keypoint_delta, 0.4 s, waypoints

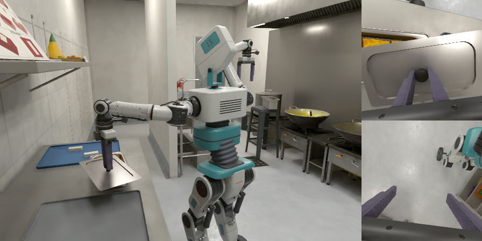R 481 132 1830, 0 100 0, -83 0 -56, 128. L -317 431 974, 0 100 0, 58 0 -82, 31. Base. Camera 555, 0 23 97, 100 1 0

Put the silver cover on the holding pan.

R500500500 L499499534486501504517501496 B500500500
